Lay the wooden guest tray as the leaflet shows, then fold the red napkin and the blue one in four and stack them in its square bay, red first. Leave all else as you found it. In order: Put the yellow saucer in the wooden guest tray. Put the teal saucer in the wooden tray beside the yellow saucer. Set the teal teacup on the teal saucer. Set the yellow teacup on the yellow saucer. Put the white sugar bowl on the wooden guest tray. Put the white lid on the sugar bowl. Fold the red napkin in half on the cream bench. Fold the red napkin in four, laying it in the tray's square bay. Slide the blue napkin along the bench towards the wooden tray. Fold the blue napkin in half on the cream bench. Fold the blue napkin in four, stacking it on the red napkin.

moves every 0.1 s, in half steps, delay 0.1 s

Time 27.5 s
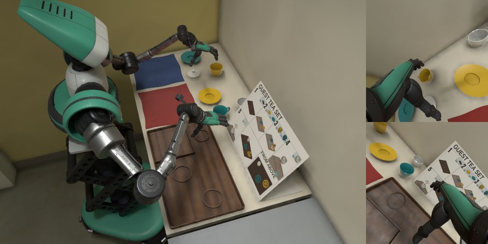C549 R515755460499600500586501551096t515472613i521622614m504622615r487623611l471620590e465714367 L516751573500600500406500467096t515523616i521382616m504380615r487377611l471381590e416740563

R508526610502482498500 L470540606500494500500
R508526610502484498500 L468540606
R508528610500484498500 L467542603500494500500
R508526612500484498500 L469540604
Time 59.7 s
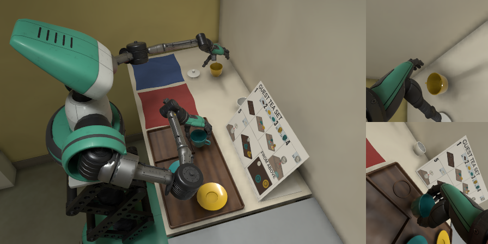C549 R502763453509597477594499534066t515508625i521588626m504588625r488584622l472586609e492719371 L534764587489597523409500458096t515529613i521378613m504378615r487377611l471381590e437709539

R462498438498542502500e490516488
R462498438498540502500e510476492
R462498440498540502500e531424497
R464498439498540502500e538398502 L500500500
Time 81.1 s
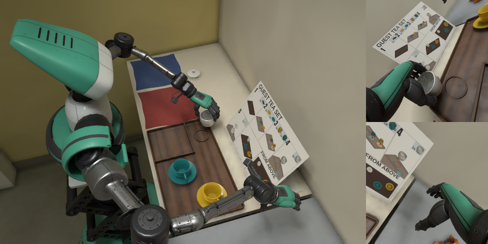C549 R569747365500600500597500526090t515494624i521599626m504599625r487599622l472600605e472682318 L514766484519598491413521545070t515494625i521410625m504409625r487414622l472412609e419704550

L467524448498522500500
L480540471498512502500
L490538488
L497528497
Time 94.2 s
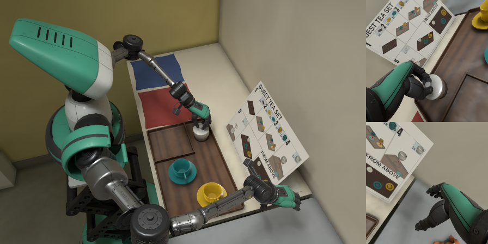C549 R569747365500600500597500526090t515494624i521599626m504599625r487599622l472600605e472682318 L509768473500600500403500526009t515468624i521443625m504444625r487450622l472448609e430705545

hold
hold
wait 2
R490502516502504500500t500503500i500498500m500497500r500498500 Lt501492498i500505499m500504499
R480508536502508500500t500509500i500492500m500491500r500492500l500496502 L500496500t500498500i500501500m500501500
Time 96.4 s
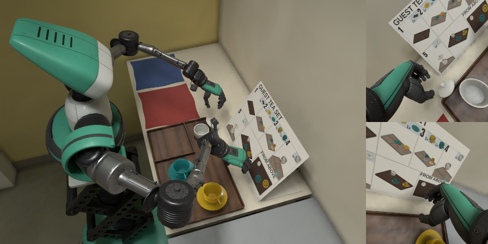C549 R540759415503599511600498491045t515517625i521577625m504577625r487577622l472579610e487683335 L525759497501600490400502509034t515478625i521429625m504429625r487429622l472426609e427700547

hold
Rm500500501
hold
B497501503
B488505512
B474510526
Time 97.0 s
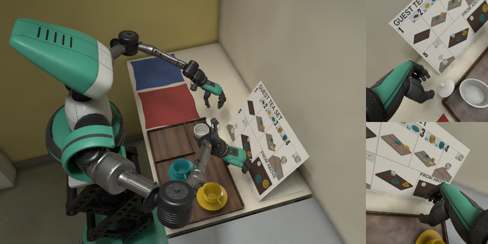C549 R540760416503599511600498492045t515517625i521577625m504577626r487577622l472579610e486683336 L524759498501600490400502508034t515478625i521429625m504429625r487429622l472426609e424700548

R491494502 B460515540
B450518550
B444520556
B442520558
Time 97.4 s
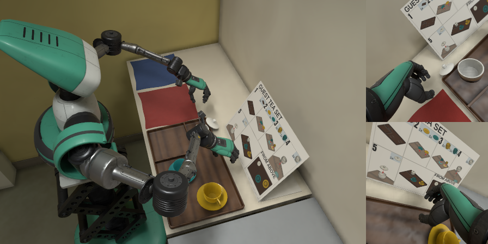C549 R526760430502599511600498501045t515517625i521577625m504577626r487577622l472579610e481683345 L503759511502600490400502499034t515478625i521429625m504429625r487429622l472426609e400700550

B444519555
B451517549
B461514540
B474509528
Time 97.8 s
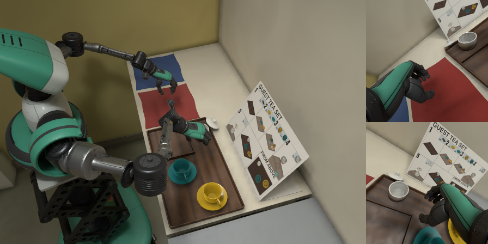C549 R499759450501599511599498517045t515517625i521577625m504577626r487577622l472579610e468683359 L464759526504599491401502484034t515478625i521429625m504429625r487429622l472426609e357700549

B488504513
hold
hold
hold
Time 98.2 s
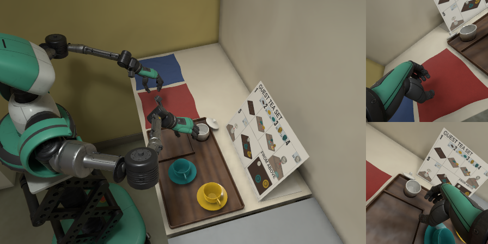C549 R491759455500599511598497522045t515517625i521577625m504577626r487577622l472579610e464683363 L451759529505599491402503479034t515478625i521429625m504429625r487429622l472426609e343700547

hold
hold
hold
hold
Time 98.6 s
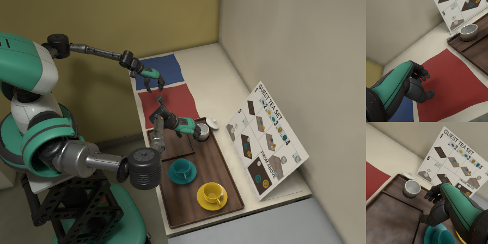C549 R491759455500599511598498522045t515517625i521577625m504577626r487577622l472579610e465683363 L452759529504600491402502479034t515478625i521429625m504429625r487429622l472426609e344700548

hold
hold
hold
B501500499
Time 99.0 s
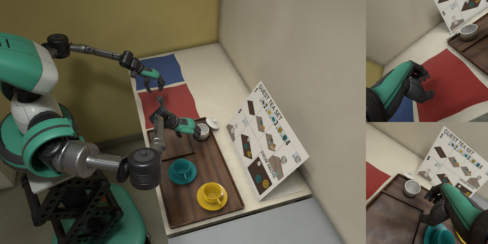C549 R492759455500599511598498521045t515517625i521577625m504577626r487577622l472579610e465683363 L453759529504600491402502479034t515478625i521429625m504429625r487429622l472426609e344700548

B505499495
B512498488
B519496481
B526495475
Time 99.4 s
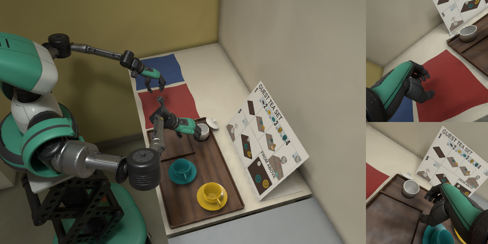C549 R493759454500599511598497520045t515517625i521577625m504577626r487577622l472579610e466683362 L455758529504600491402503480034t515478625i521429625m504429625r487429622l472426609e347700548

B531494470
B536493466
B538492463
B540491461
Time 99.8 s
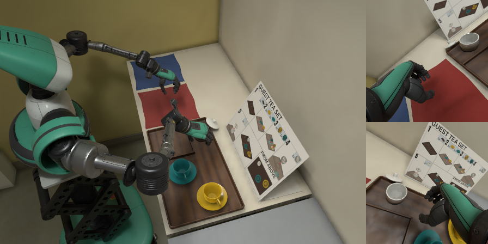C549 R507759447501599511599498512045t515517625i521577625m504577626r487577622l472579610e471683358 L475759525503600491401502488034t515478625i521429625m504429625r487429622l472426609e368700553

B540491460
B539492461
B537493463
B533493467
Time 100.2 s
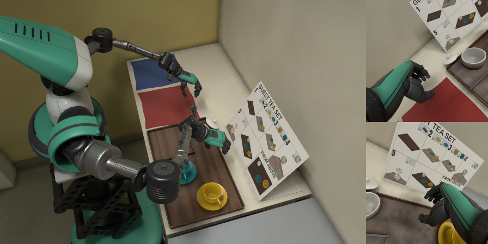C549 R524759436502599511600498501045t515517625i521577625m504577626r487577622l472579610e479683351 L501759517502600490400502499034t515478625i521429625m504429625r487429622l472426609e398700556

B529494472
B523495477
B518497483
B510498490
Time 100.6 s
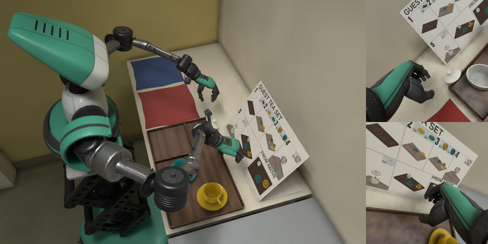C549 R536760426503599511600498493045t515517625i521577625m504577626r487577622l472579610e484683346 L520759509501600490400502507034t515478625i521429625m504429625r487429622l472426609e420700557

hold
hold
hold
hold
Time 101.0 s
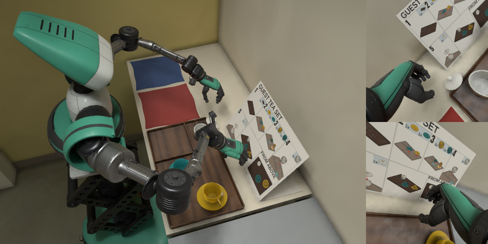C549 R539759424503599511600498491045t515517625i521577625m504577626r487577622l472579610e485683345 L523759507501600490400502509034t515478625i521429625m504429625r487429622l472426609e425700557

hold
L505504495501494506500
L506506491504488511500
L510508484504480517500
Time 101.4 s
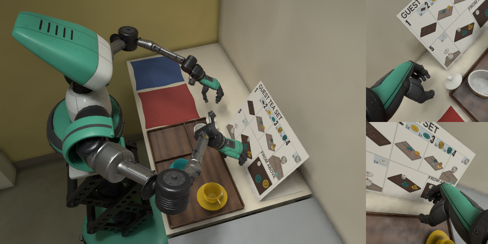C549 R539759424503599511600498491045t515517625i521577625m504577626r487577622l472579610e485683345 L524759506499600490400500507034t515478625i521429625m504429625r487429622l472426609e427700556

L513512480505476522500
L515514477507472526500
L515516477507472526500
L515514477507472526500
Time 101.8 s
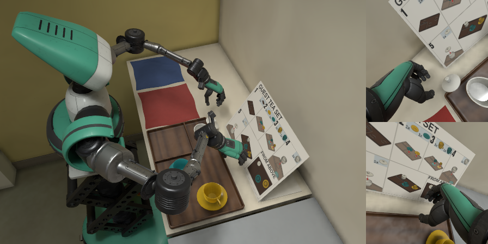C549 R538759424503599511600498491045t515517625i521577625m504577626r487577622l472579610e485683345 L525762503487599493401486492034t515478625i521429625m504429625r487429622l472426609e435701551

L515514479507472526500
L515514479508472526500
L515516479508472526500
L515516479507472526500
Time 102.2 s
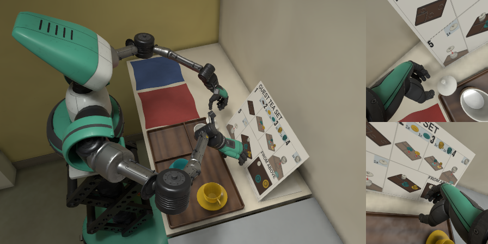C549 R538759424503599511600498491045t515517625i521577625m504577626r487577622l472579610e485683345 L528765498468594493411467469034t515478625i521429625m504429625r487429622l472426609e450702538

L515514479507472526500
L513514478507472524500
L513514480507474524500
L509512486504480517500
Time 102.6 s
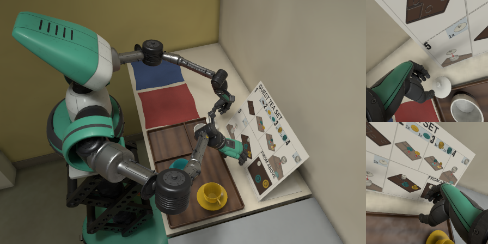C549 R538759424503599511600498491045t515517625i521577625m504577626r487577622l472579610e485683345 L530768494455589489424455453034t515478625i521429625m504429625r487429622l472426609e457702527

L507508489503486513500
L503504495503492507500
hold
hold
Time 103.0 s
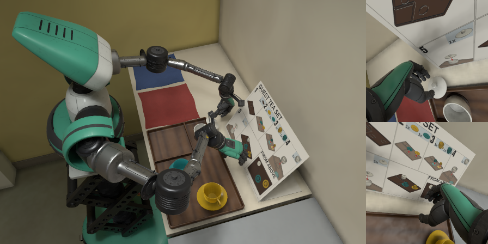C549 R538759424503599511600498491045t515517625i521577625m504577626r487577622l472579610e485683345 L531770492447584486435449444034t515478625i521429625m504429625r487429622l472426609e462703517

R503498484 L495512497t500499500i500501500m500501500r500501500l500501500
R508498465 L491526494
R514500446 L485534493
R515500440 L485530493e494508509
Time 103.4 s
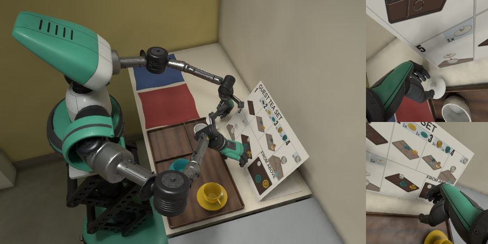C549 R539759421503599511600498491045t515517625i521577625m504577626r487577622l472579610e483683342 L530772491447584486434449444033t515477625i521429625m504429625r487429622l472427609e461704517

R514500446 L485526495e494504511
R509500459 L486520497
R505500479 L490512498
hold
